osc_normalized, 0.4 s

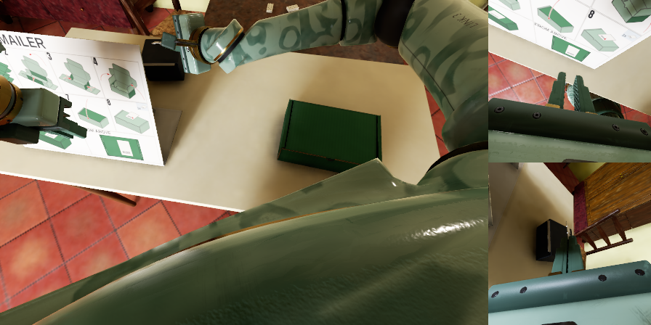R 632 -25 190, 78 52 -35, 48 -13 87, 0. L 441 203 204, 21 -8 -97, -35 -94 1, 15. Base. Camera 128 -22 548, 36 -14 -92, -38 -93 0

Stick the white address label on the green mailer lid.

[-0.423, -0.336, -0.016, 0.009, -0.004, 0.166, 1.00, 0.000, 0.000, 0.000, 0.000, 0.000, 0.000, 0.74, 0.000, 0.000, 0.000]
